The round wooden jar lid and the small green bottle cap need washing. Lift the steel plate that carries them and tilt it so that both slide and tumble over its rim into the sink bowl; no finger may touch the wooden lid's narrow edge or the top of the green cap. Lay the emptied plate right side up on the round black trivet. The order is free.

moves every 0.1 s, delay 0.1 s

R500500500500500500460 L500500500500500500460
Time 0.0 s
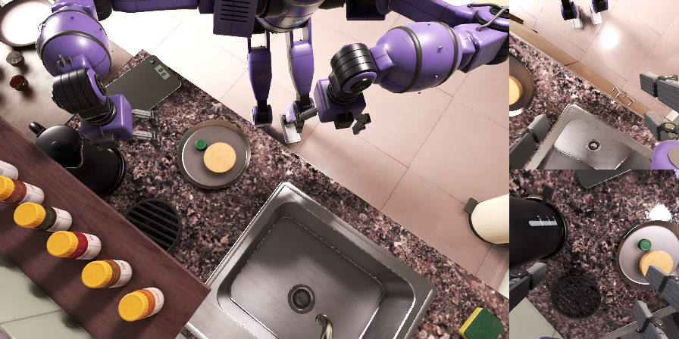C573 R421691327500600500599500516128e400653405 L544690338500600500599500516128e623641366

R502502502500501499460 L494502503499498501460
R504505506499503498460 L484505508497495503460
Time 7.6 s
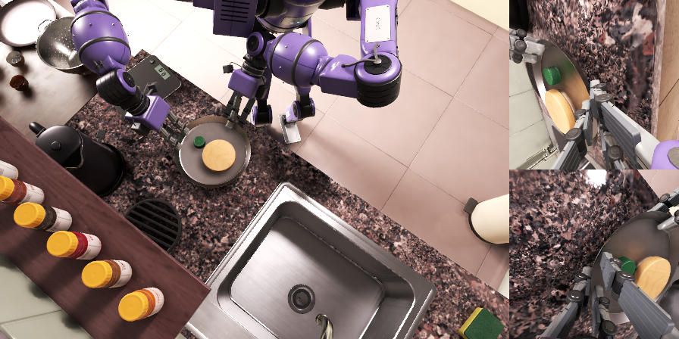C573 R441728346540591486585458469009e393665436 L481732359463569438534572560004e567659351

R508498497501502500500 L508496496498501501500
R517496494501503500500 L517494491498502501500
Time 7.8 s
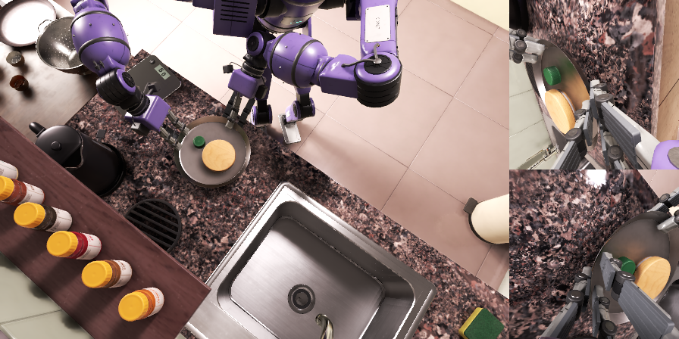C573 R441728346540590485585457469009e393665436 L481732359463569438535572560004e568658351

R527492490501503501500 L527491486498502501500e536489500
R533489487501503501500e502490476 L534488483498502501500e547486502
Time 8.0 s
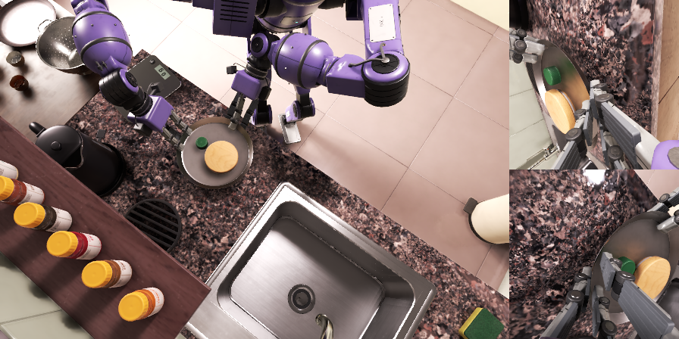C573 R444727345540590485584457467009e393664434 L485731357462569439536572559004e574657350

R538486485501504500500 L538484481498503501500e556484507
R540484483500504500500 L541482479498503501500e561484513
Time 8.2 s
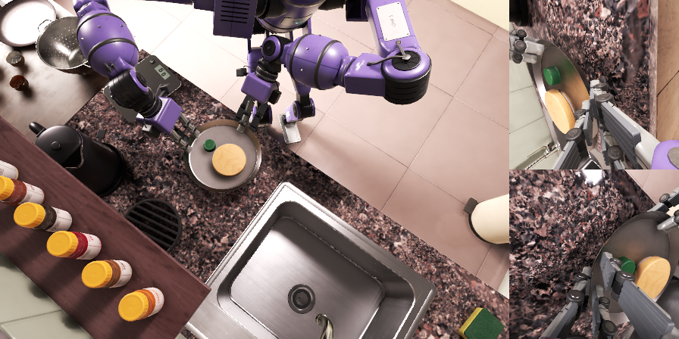C573 R451724342539591484584458465009e393663429 L492728354460569440537572559004e584654351

R541484484500504500500 L542482479498503501500e562487519
R541484483501504500500 L541481479498503501500e563487524
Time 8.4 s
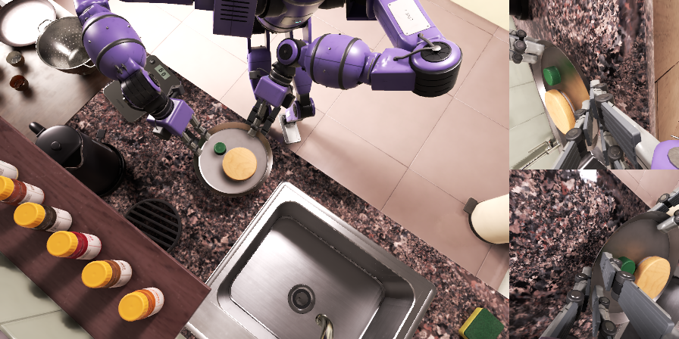C573 R460721338539591483583458463009e394660422 L501725349458569441539572558004e599650354

R540483483503504500500 L540481479501502501500e561485530
R539483482506504501500 L540480478504502501500e557482537
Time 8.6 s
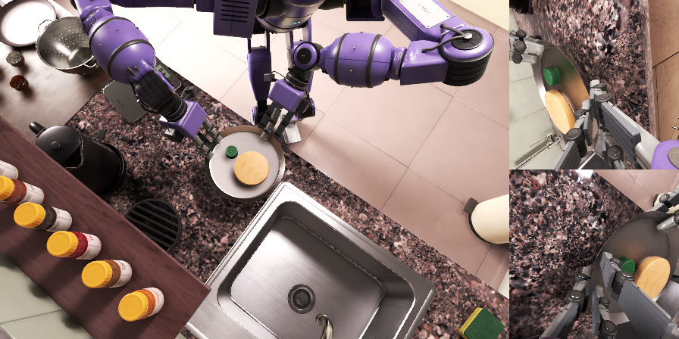C573 R469717335539590482582457461009e396658414 L511721344457570443541572557004e613647359

R539485482511504501500 L540482477508503501500e551479542
R539486480514504501500 L540482476511502501500e540479541
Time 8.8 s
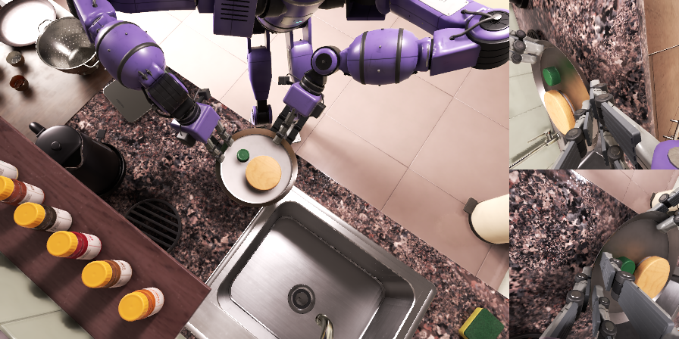C573 R478713331538591485581459457009e400655405 L519717340455572447542569559004e626642368

R538488480515504500500 L539483475512501501500e531486535
R538492480516504500500 L538486474512501501500e527504524
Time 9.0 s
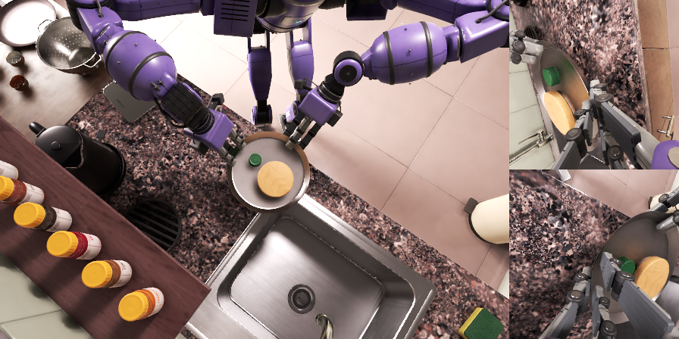C573 R486710327537592493579464451009e406651393 L528713335453577456543563564004e635637377

R538494480517504501500 L539488473513502500500e523516514
R538494479517504501500 L539489472514502500500e515515507
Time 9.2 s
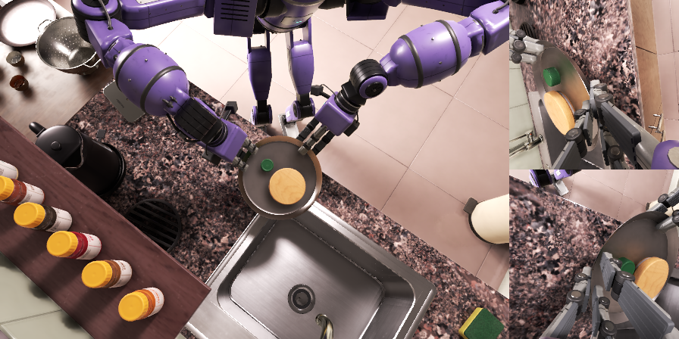C573 R495708322538593502578470445009e414649382 L537710329452581466545556570004e641637383

R531496482517504500500 L532490474514502500500
R521496486517503500500 L522491478514501499500
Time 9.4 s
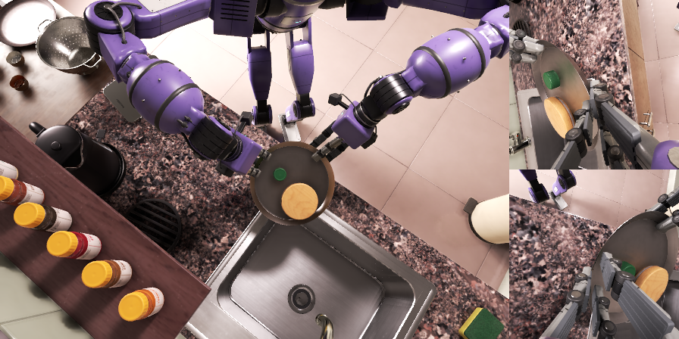C573 R503706318538592513576477439009e423647372 L546708324451585478547547575004e644641384

R510496492516503499500 L510491484513501499500
R503497496515502499500 L503492488511501499500
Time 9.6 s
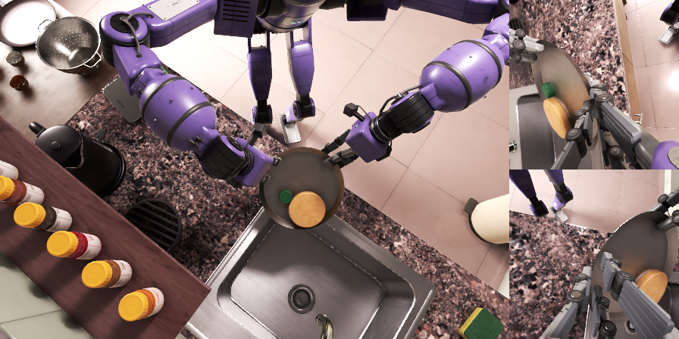C573 R509705314539589523574485435009e431647366 L551706319451587490549537579004e643643382

R500498499512501499500 L499494492509501499500
R500499500509501500516 L499496494506500500500
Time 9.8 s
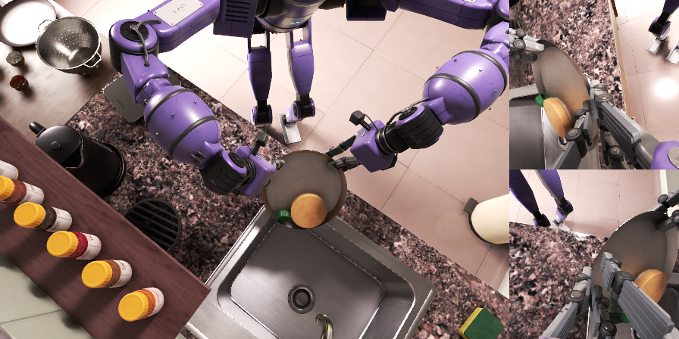C573 R510704312541586531572491432009e436647362 L552704316452588500551528581004e639644378

R500500501506500500500 L498498497502499500500
hold
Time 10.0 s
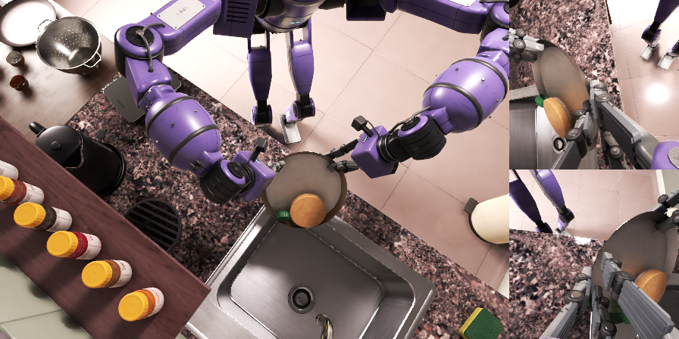C573 R510704312542584536571495430009e438648360 L552703315452588506553522582004e637645375

L498500500
hold
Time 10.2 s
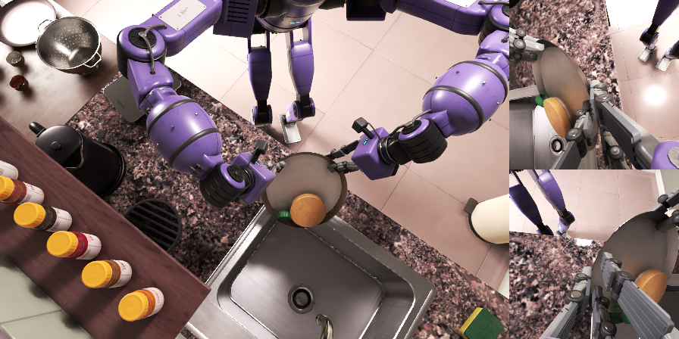C573 R510704312542583537571496430009e439648360 L552703315453588508553521582004e636645374

hold
R497499500
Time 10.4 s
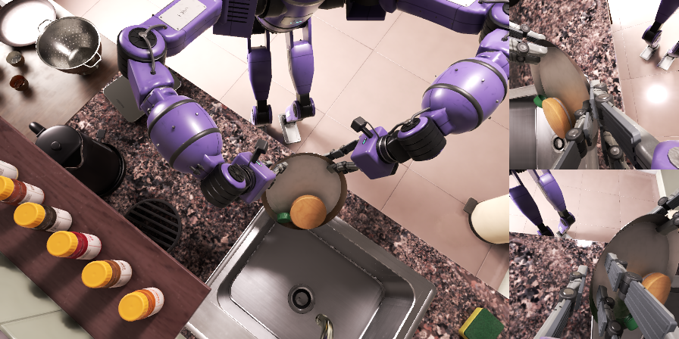C573 R510704312541583538572496430025e439648360 L552703315453588505551523583004e637644375

R490490498 L498499499501499501500
R482478497 L495497498502498500500
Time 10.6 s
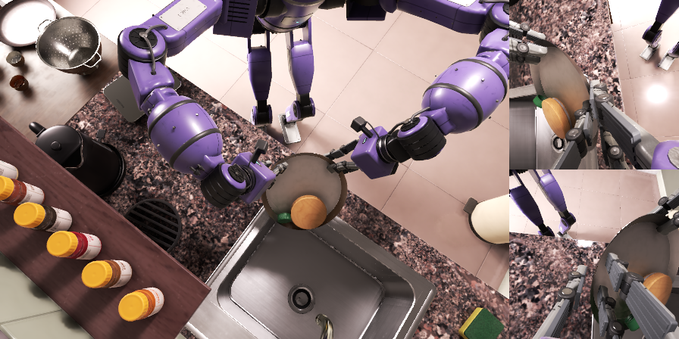C573 R510704312541583539572497430025e439649360 L552703315453588505551523583004e637644375

R473471505 L491494495505495500500
R465468517e474495520 L489493492507492499500
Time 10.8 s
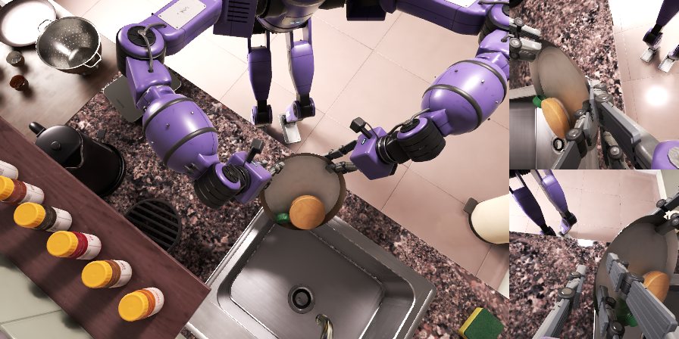C573 R506699311541583539572497430026e438647361 L550702314452587506551522584004e636644374

R461472529 L487495486510487497500
R459477537 L487495481511481496500
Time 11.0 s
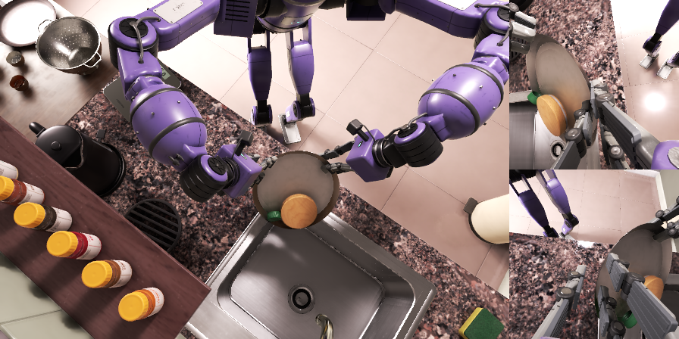C573 R501692314542582538572495431027e433646365 L546700314450586512550518585006e632645371

R460480543502501503507 L489497476512478496500
R470481546 L486498478512480498500e476497488
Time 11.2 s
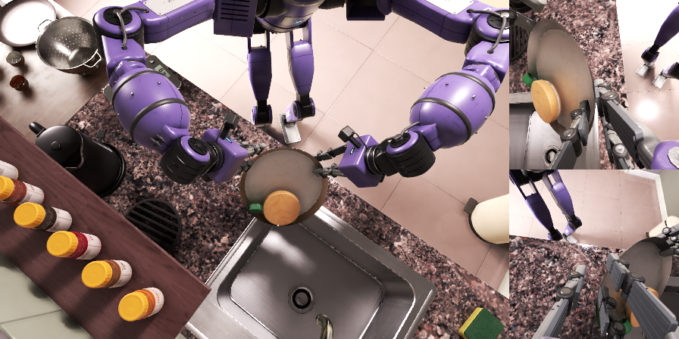C573 R492688322542583538572495431024e425645372 L543699310450585515543509590004e626645367

R475485548 L483501481512483500500e476500488
R476487549501499500500 L484504480512484502500
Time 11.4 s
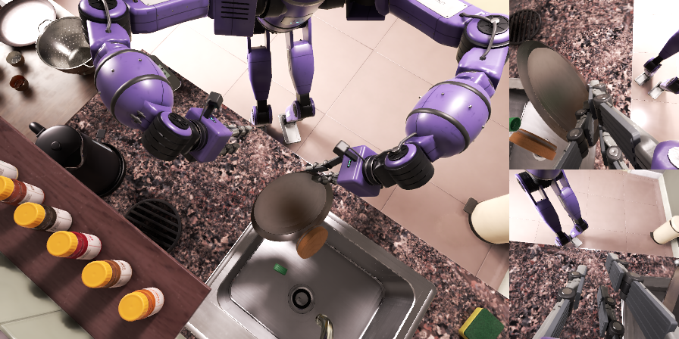C573 R485683332541583538571496430025e417646380 L540698305449584517530499595002e620645364

R479488550 L485506478511485503500
R481490550 L488508478511487504500
